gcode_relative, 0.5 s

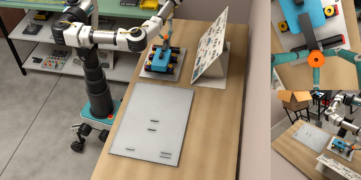R 430 229 128, 0 0 -100, -77 63 0, 32, tips 0 -22 199, 20 11 199, -19 12 199. Base. Camera 1021 -1274 1375, -34 60 -72, 91 40 -9

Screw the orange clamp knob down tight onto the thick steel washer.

G91 G1 X0.2 Y-0.3 Z-1.1 A0.1 B0.1 C-2.7 S16.5
M100 (thumb) 0.0 3.0 -1.1
M100 (index) -4.0 -1.1 -1.1
M100 (middle) 3.2 -2.8 -1.1
